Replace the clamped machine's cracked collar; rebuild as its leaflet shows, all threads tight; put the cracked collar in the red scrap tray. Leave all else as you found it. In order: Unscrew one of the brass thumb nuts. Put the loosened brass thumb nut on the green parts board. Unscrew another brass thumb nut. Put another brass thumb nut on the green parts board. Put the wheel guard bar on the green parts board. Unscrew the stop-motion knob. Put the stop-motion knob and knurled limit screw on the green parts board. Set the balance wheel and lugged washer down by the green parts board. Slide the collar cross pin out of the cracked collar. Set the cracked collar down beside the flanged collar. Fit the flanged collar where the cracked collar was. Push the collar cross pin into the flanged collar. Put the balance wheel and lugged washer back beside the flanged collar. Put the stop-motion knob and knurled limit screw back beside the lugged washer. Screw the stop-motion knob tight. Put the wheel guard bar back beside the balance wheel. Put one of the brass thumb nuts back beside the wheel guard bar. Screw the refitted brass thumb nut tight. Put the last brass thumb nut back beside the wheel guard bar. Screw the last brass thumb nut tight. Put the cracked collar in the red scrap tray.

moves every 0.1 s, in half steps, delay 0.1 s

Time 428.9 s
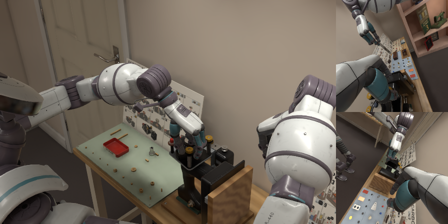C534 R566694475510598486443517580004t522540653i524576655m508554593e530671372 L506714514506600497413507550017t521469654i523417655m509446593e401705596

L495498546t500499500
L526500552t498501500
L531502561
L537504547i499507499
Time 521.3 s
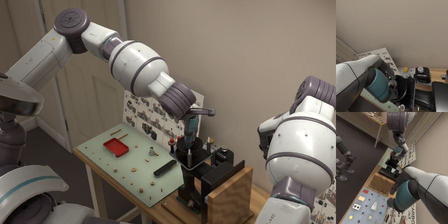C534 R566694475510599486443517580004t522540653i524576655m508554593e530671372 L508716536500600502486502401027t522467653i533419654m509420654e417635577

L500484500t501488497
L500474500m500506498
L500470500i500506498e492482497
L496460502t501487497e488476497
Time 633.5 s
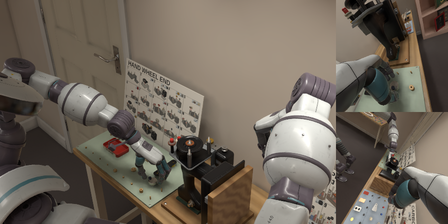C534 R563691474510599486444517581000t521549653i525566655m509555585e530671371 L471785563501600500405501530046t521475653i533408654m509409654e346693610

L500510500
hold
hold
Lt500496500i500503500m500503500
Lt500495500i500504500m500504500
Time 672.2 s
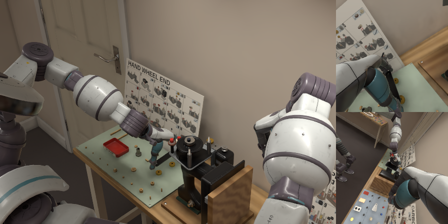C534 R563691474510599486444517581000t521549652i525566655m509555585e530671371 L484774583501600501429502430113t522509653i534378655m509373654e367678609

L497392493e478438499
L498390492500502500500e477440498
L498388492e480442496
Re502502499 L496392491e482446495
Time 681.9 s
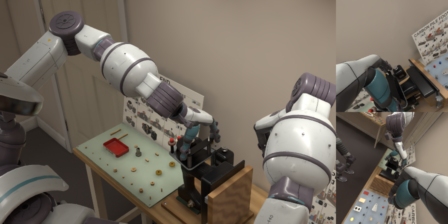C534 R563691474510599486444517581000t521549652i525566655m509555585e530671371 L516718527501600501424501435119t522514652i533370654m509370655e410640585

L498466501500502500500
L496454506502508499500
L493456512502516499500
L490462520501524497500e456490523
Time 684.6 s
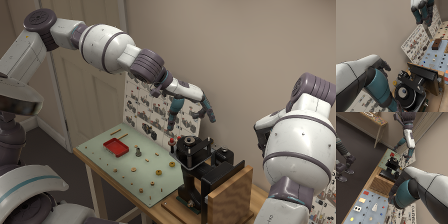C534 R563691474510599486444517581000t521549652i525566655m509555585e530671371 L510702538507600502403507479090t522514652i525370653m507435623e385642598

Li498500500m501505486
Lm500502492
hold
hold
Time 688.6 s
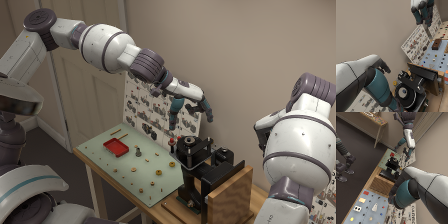C534 R563691474510599486444517581000t521549652i525565655m509555585e530671371 L510701538507600502403507479071t522505653i522381655m508446593e385642598

L490492520500506500500t499490500i499510500
L478498543500512500500t499490500i499510500
L467498571500518500500t500490500i500510500
L459496587498522501500t500489500i500511500e421530530
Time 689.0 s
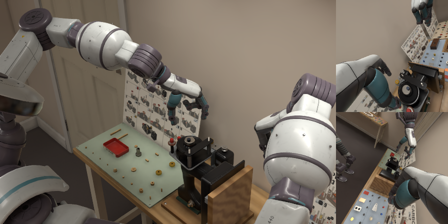C534 R563691474510599486444517581000t521549652i525565655m509555585e530671371 L507700544507600502401507485051t521491653i521395654m508446593e381642600

L454494596498526501500t500490500i500511500e415526526
L455494598500528500500t500490500i501511500
L455502598501528502500t500491500i500505500
L458510599499528503500t500491500i500505500
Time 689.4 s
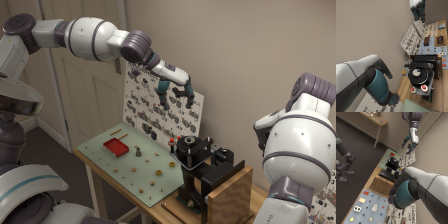C534 R563691474510599486444517581000t521549652i525565655m509555585e530670371 L498699563507600501400506503031t521479653i522408655m508446593e364648606

L463532595499532503500t500501500i500502500e446552516
L467554586499532503500t501498499i501507499m500500498e458552513
L479578567501530502500t500499500i500502500m500500501e479558512
L490594549501526502500t500498500m500500501e495560509
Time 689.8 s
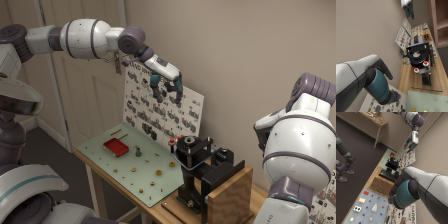C534 R563691474510599486444517581000t521549652i525565655m509555585e530670371 L490707582505600499403505525025t522474653i522413654m508446592e352659609

L499604531501522502500t500495500i500503500m500500499e505554506
L505608520500518500500t500498500i500501500m500499500e513556505
Rt500503500 L509610514500518500500t500497500i500502500e517554503
L509610514500518500500t500501500i500499500m500500501e521556501
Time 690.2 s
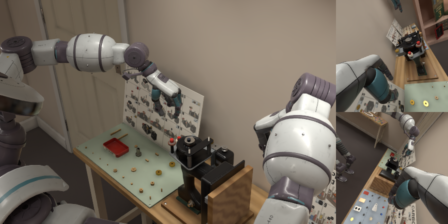C534 R563691474510599486444517581000t521549652i525565655m509555585e530671371 L490728588504600499408504540021t522471653i522414654m508446592e352671611

L509606514500518500500i500499500e524556500
Rt501503499i501497499 L506608513501518502500t500501500e523558498
Rt501503499 L506600513501518502500e527552496
L505594511500516500500e524550495
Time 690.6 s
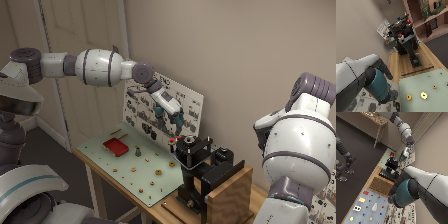C534 R563691474510599486444517581000t521549653i525565655m509555585e530671371 L491750591503600498414503552022t522472653i523413655m508446593e357683611

Ri500497499 L506584508500512500500e522544494
L506570508502510499500e517538494
L503558507502508499500e515532495
L502552504500508500500e514528496
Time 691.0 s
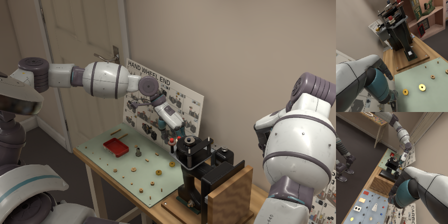C534 R563691474510599486444517581000t521549653i525565655m509555585e530670371 L492767593503600498419503559022t522472653i523413655m508446593e362692609

L502540504
L501530502
Ri501498499 L501516502
L499506498
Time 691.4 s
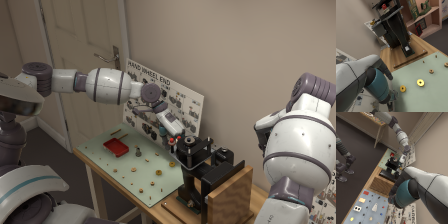C534 R563691474510599486444517581000t521549653i525565655m509555585e530671371 L493774593503600498421503561022t522472653i523413655m508446593e364697609

hold
hold
Ri500497499
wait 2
L496516495
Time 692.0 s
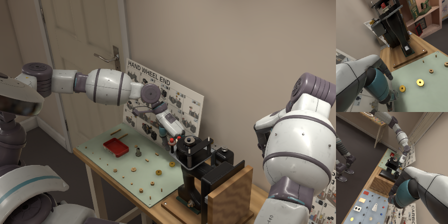C534 R563691474510599486444517581000t521549653i525566655m509555585e530671371 L493775593503600498421503561022t522472653i523413655m508446593e364697609

L491532491
Rt500502499 L490544489
L494542492
L495540494e503514496
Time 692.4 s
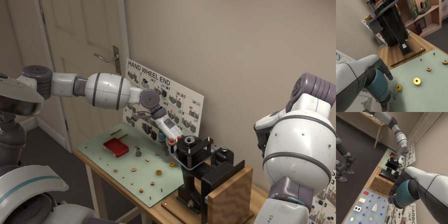C534 R563691474510599486444517581000t521549653i525566655m509555585e530671371 L491781591503600498421503561022t522472653i523413655m508446593e363700608

L498534496e503510496
L500524500e504508498
L499522498
L500512500
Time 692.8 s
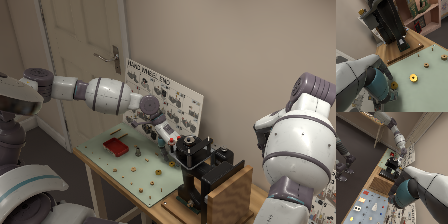C534 R563691474510599486444517581000t521549652i525566655m509555585e530671371 L491788591503600498421503561022t522472653i523413655m508446593e364703608

hold
hold
Lt500498500i500501500
Lt500495500i500504500
hold
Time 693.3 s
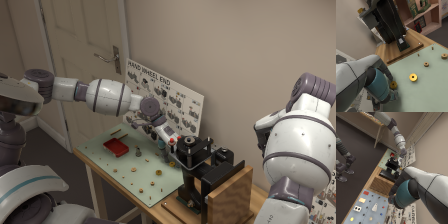C534 R563691474510599486444517581000t521549652i525566655m509555585e530671371 L491789591503600498421503561020t522471653i523414655m508446593e364704608

Lt499496500i500504500
Lt500496500i501504500
Lt500496500i501504500
Lt500496500i500504500
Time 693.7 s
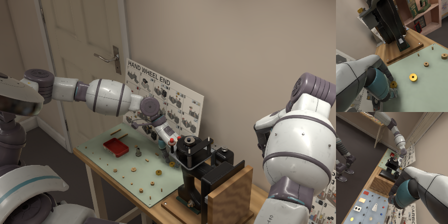C534 R563691474510599486444517581000t521549652i525566655m509555585e530671371 L491789591503600498421503561012t521465653i523419655m508446592e364704608

Lt500496500i500504500
Lt500501500i500501500
Lt500496499i500504499
L500500500t501490497i502509497m500500496
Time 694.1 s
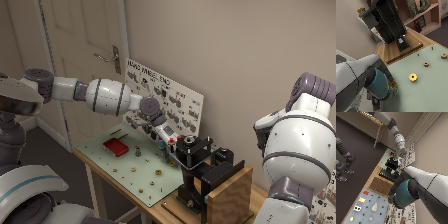C534 R563691474510599486444517581000t521549652i525566655m509555585e530671371 L491789591503600498421503561010t521464653i523421655m508446592e364704608

Lt501486496i502513496
Lm500500496
Lt502487497m500500496
Lm500500496
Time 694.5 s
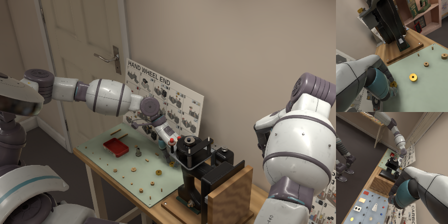C534 R563691474510599486444517581000t521549652i525566655m509555585e530671371 L491789591503600498421503561007t520461653i524423654m509446588e364704608

Lm500500496
Lm500500496
L500496500
L500482500m500500496
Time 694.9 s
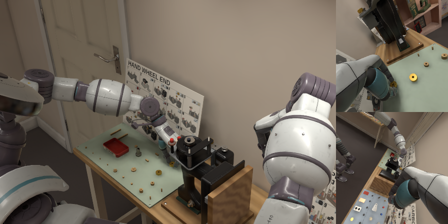C534 R563691474510599486444517581000t521549652i525566655m509555585e530671371 L491789591503600498421503561007t521461653i524423654m509445583e364704608

L500462500
L499436498500502500500
L498416496500506500500m500499499e494458507
L500398496500508500500e493446508
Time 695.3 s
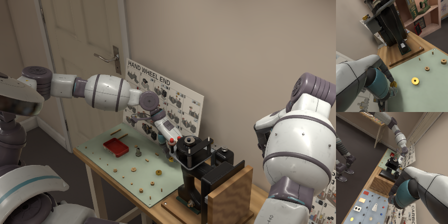C534 R563691474510599486444517581000t521549652i525566655m509555585e530671371 L491780590503600498422503562007t521461653i524423654m509445580e363701608

L499390494500508500500e494448507
L498386492498510501500e498454505
L498384492499510503500e502454504
L498386492499510503500e505452502
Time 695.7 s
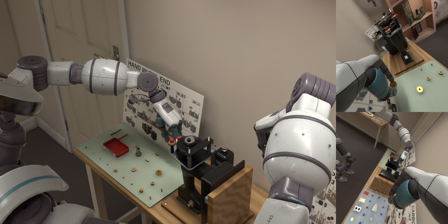C534 R563691474510599486444517581000t521549652i525566655m509555585e530671371 L490757589503600498426504567007t521461653i524423654m509444579e361690610

L498384492500510500500e501452502
L498384492500510500500e504454500
L498386492498510501500t504487496e511456499
L502384490498512501500e516452497
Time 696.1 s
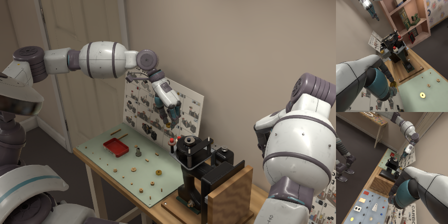C534 R563691474510599486444517581000t521549652i525566655m509555585e530671371 L490733587503600498431503572007t521461653i524423654m509444579e361681610

L504390485499512503500e520454495
L514390469501512502500e532452492
L525406453501512502500e548456489
L542426434500516500500e561464485
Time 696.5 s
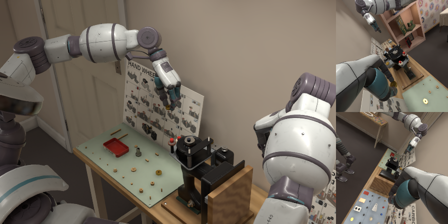C534 R563691474510599486444517581000t521549652i525566655m509555585e530671371 L491711583502600498437503577007t522461653i524423654m509444579e365671609

L555452419500516500500e575474481
L563478409498516501500e582488477
Ri500498499 L567490407500514500500e585492474
L564504406500514500500e586500471
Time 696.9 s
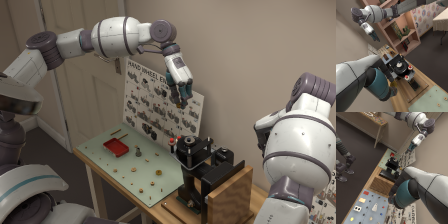C534 R563691474510599486444517581000t521549652i525566655m509555585e530670371 L503702566502600497446503584007t522461653i524423654m509444579e380665605

L563502409500512500500e584498467
L559504413500512500500e579494465
L553504420499512498500e572498466
L547504431499510498500e563502469
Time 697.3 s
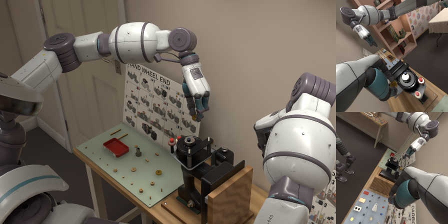C534 R563691474510599486444517581000t521549652i525566655m509555585e530670371 L515702548501600497454503589007t522461653i524423654m509444579e397665599

L541508441499508498500e551502472
L531516457
L519526469500504500500
L508530485
